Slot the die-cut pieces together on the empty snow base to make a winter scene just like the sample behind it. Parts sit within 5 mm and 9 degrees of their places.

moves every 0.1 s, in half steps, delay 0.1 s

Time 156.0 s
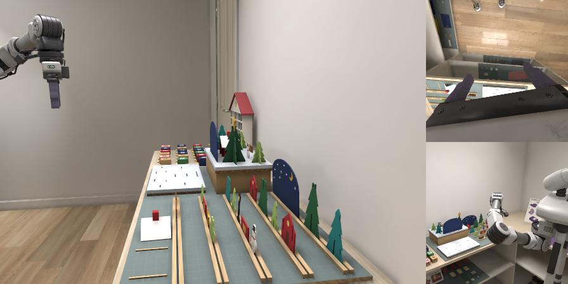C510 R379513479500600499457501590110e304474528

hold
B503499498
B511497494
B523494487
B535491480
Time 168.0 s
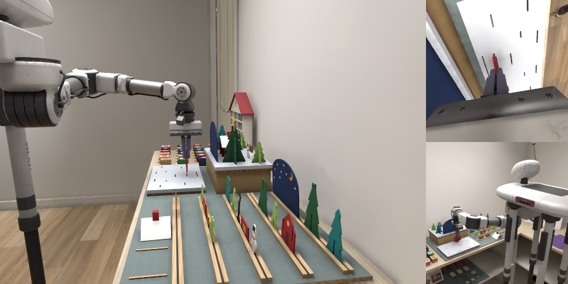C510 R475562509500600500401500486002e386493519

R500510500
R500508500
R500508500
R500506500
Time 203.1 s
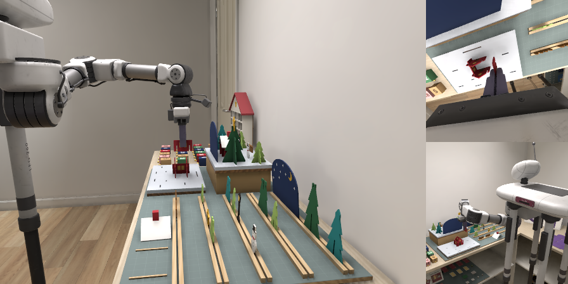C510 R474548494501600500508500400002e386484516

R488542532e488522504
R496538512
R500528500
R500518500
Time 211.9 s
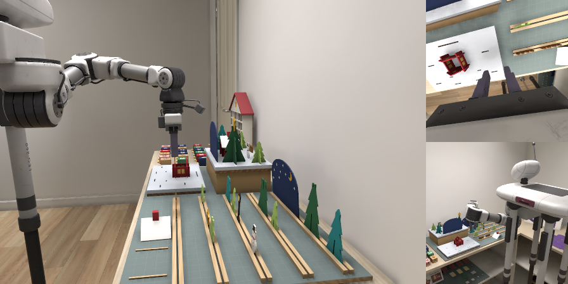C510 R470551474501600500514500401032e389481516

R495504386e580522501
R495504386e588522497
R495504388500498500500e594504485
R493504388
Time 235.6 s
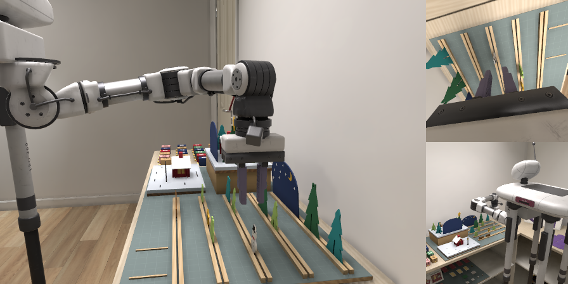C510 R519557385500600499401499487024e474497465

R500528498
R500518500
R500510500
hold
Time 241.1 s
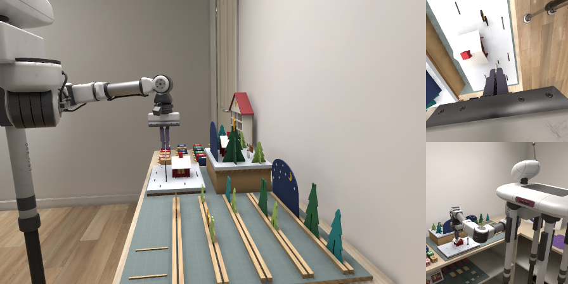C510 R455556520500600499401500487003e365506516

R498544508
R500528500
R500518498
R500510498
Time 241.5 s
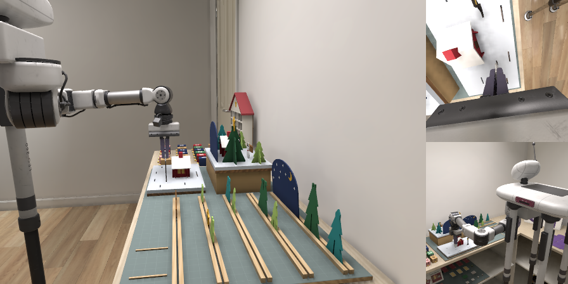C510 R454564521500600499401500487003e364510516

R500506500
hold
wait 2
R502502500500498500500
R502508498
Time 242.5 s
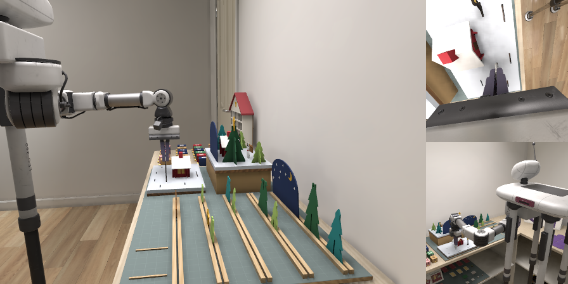C510 R454567521500600499401500486003e364512516

R500508500
R500508500
R500506500
R500508500
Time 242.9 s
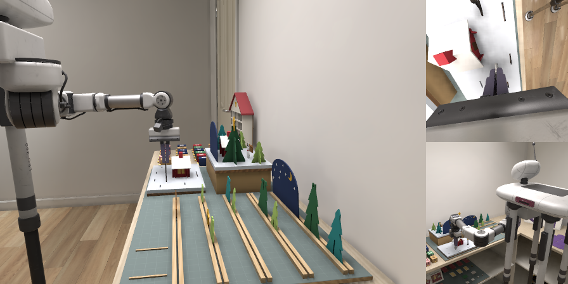C510 R454569521500600499401500486003e364512516

R500508498
R500508498
R500506500e502510500
R500508500
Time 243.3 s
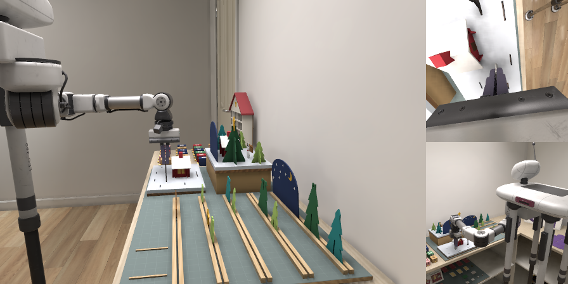C510 R454570521500600500401500486003e364513516

hold
hold
hold
R500502500500500500521
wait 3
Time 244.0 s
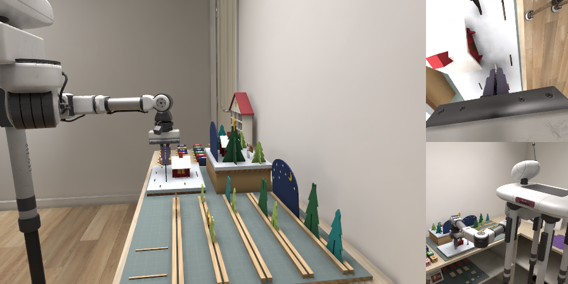C510 R454571521500600499401500486003e363514516

hold
hold
hold
hold
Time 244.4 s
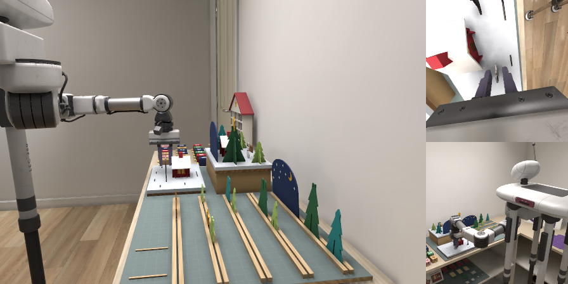C510 R454571521500600499401500486024e363514516

R500482500
R500462498
R502442494
R504434484
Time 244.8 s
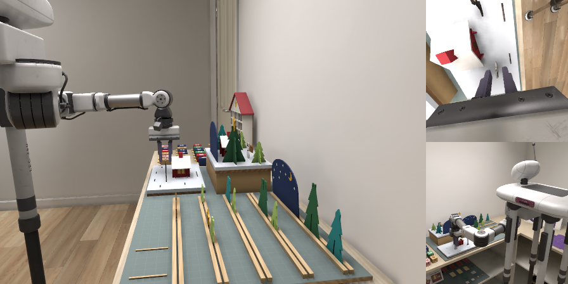C510 R454566521500600499401500486024e363512516

R512442458
R519458428
R527478402
R529492390
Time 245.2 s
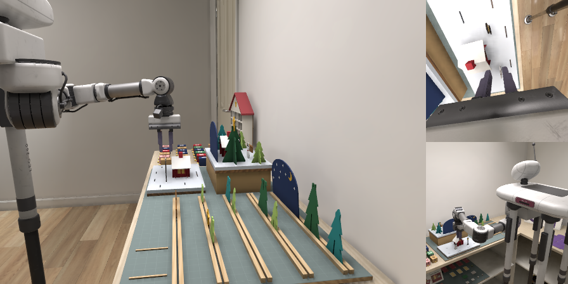C510 R457555510501600500401500486024e366506517

R531502384e554502514
R531504384
R531506384
R531506386
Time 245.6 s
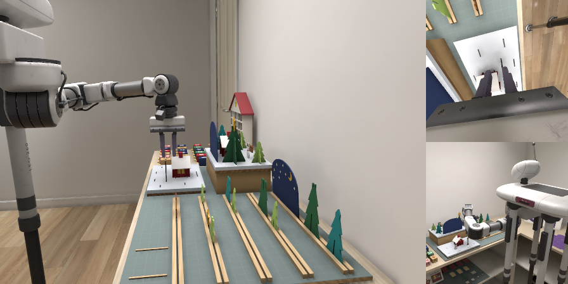C510 R463556487500600500401500486024e377505519

R531508386
R529510388
R527520394
R525532404
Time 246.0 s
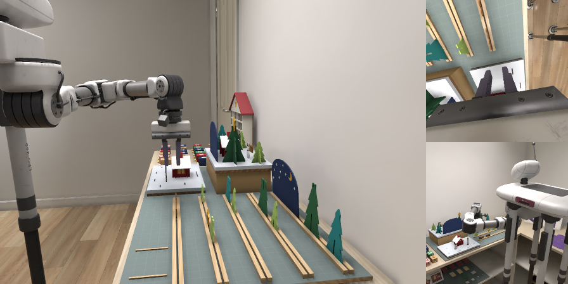C510 R469557466500600500401500486024e396503520

R517546434
R510552464
R504544486
R500532496
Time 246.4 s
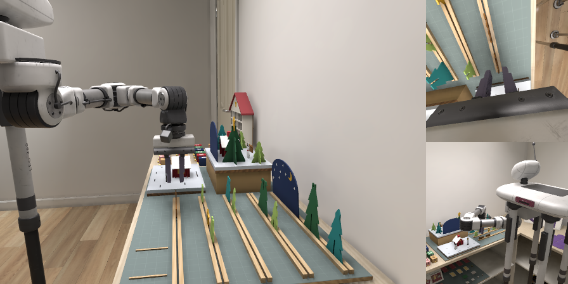C510 R473567452500600500401500486024e411506518

R500520500
R500512502
hold
R500502500
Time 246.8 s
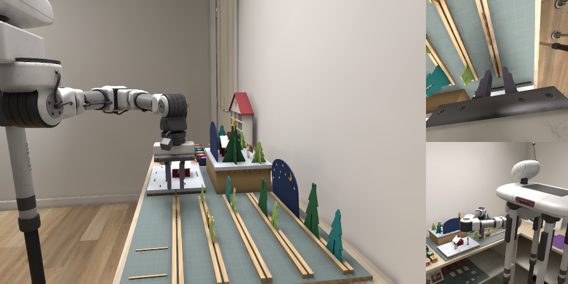C510 R473571451500600500401500486024e411508518

hold
hold
R500512500500502500500
R500524498
R500532498
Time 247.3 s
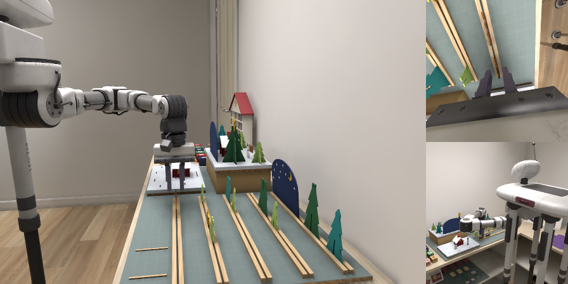C510 R473572451500600499401500487024e411509518

R500532500
R500524500
R500514500e502514498
hold
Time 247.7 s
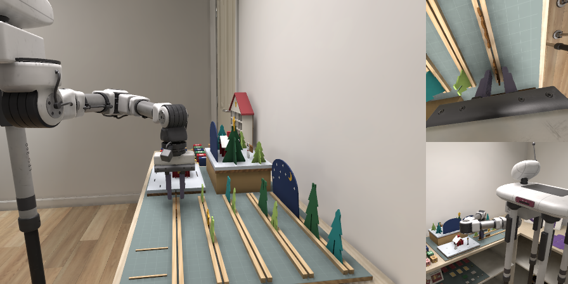C510 R473578451500600500401500487024e412511518

hold
hold
R500500500500500500476
hold
hold
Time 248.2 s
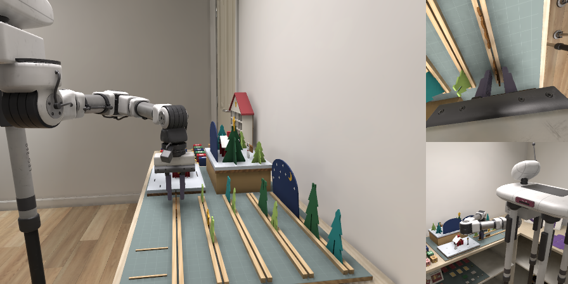C510 R473578451500600500401500487024e412513518

hold
hold
hold
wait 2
R500484500
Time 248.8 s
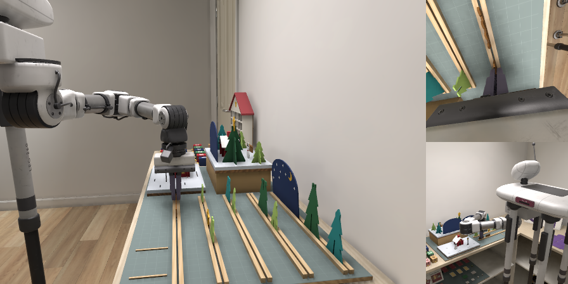C510 R473578451500600499401500487003e412513518

R498466502
R490448512
R482440528
R468442552
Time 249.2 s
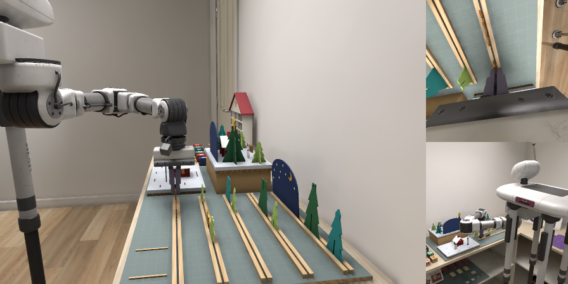C510 R472572452500600500401500487003e410509519

R455450574
R449462588e380492507
R449472594
R453480598
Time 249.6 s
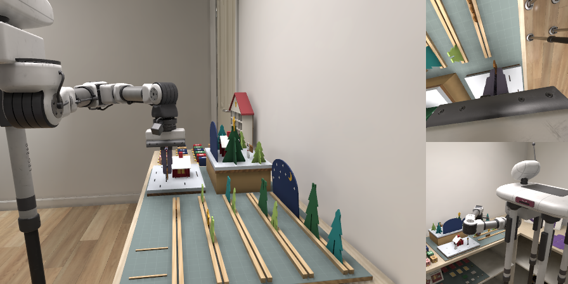C510 R464562466501600499401500487003e391505520

R455484600
R457486602
R461488602
R465492604
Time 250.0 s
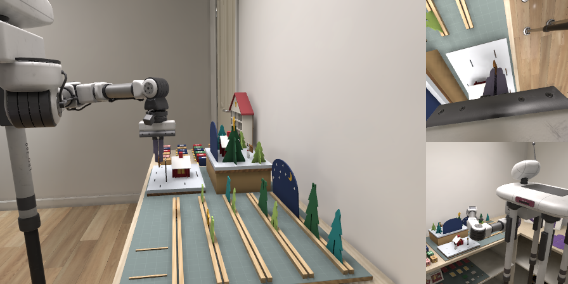C510 R454558486500600499401500487003e369505518

R469496604
R473508602
R477522594
R485540568
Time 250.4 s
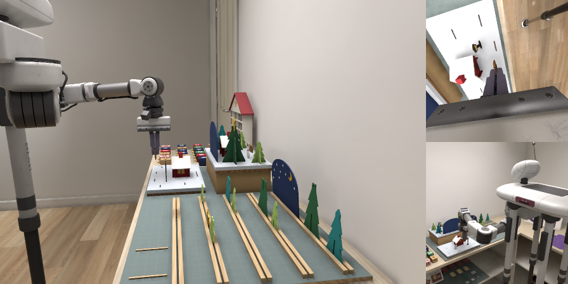C510 R448557507500600499401500487003e357506514

R492550542e490532498
R498546518
R500536506500498500500
R500522500
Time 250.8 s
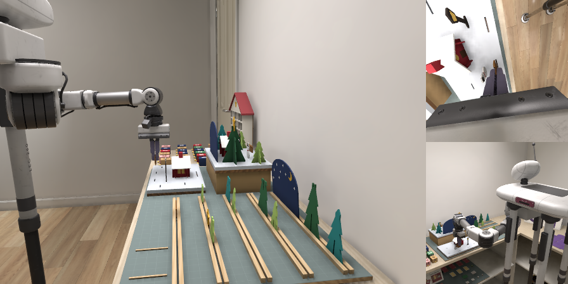C510 R446566518500600499401500487003e355511513

R500516498
R500508498
R500506500
hold
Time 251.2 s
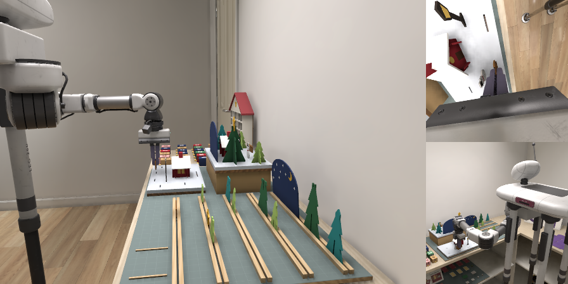C510 R446570518500600499401500487003e355513513

hold
hold
R500502498
R500506498
R500510500
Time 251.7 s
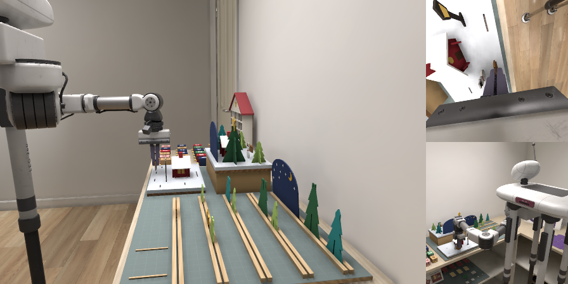C510 R446570518500600499401500487003e355513513

R500510500
R500510500
R500508500
R500508500
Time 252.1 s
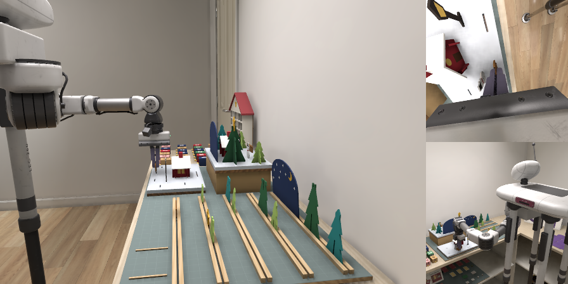C510 R446572518500600499401500487003e355514513

R500506500
R500506500
R500506500
R500506500
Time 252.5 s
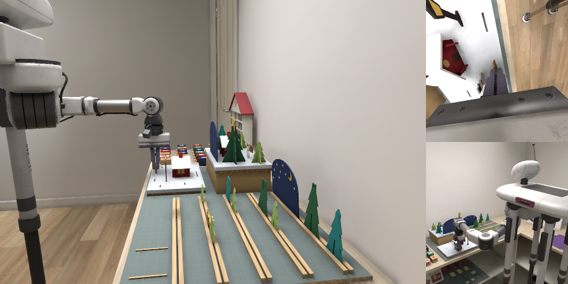C510 R446574518500600499401500487003e355514513

R500508500
R500508500
R500506500
R500504500
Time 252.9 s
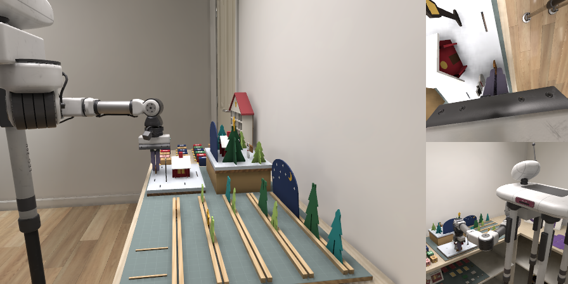C510 R446575518500600499401500487003e355515513

hold
hold
R500500500502502500522
hold
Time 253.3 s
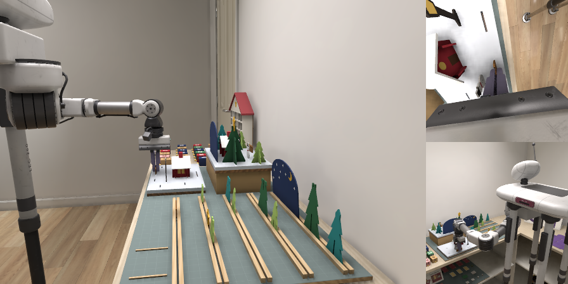C510 R446576517500600499401500487003e355515513

R500500500500500500500
hold
hold
hold
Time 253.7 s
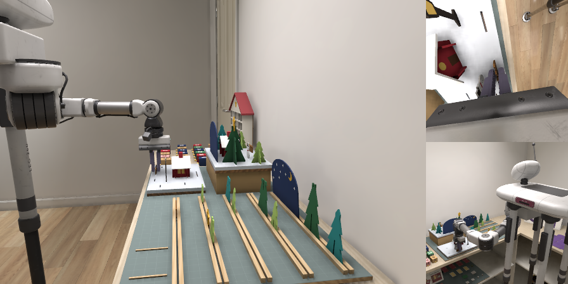C510 R446576517500600500401500487009e355515513

hold
hold
R500484500
R500462500
R500436500
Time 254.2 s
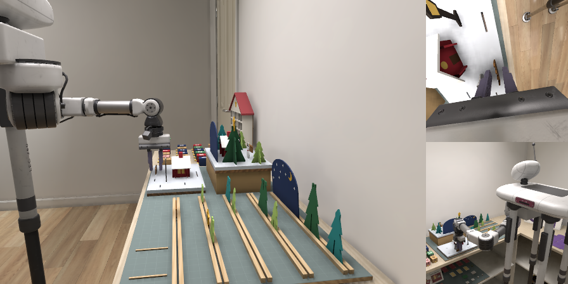C510 R446574518500600500401500487025e355515513

R502422496
R508426480
R516440456
R525462426e532486512
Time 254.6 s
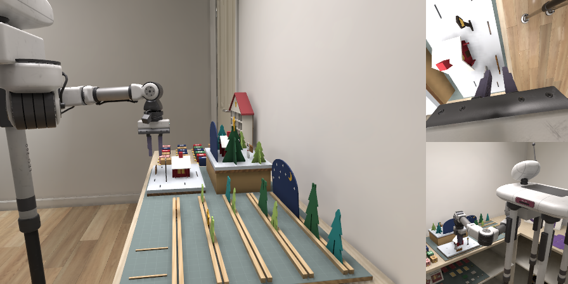C510 R447559515500600500401500487025e355507513

R533478402e546490516
R539494390e556490520
R539500388e568488519
R539502388e578488519
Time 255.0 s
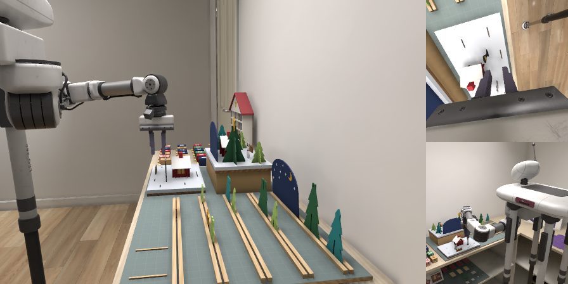C510 R453555495500600500401500487025e364504516

R537506386e590494517
R539504386
R539504386
R539504388
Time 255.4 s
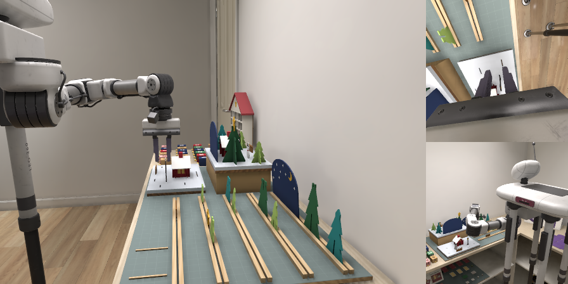C510 R461556472500600500401500487025e382502520

R539506388
R539508388
R539510390
R537518396
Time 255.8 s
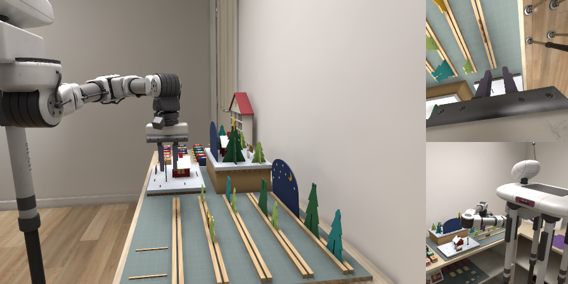C510 R469557448500600500401500487025e407499518

R533530406
R521544436
R512552464
R504544488
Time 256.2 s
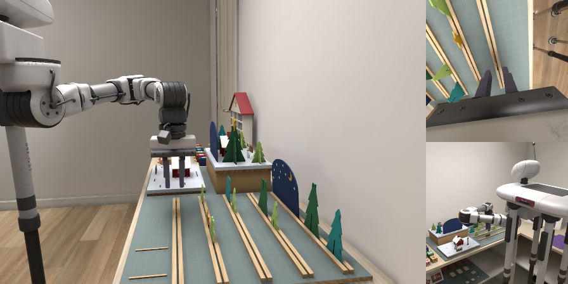C510 R475564432500600500401500487025e430499511

R500532496
R500520500
R500512500
hold
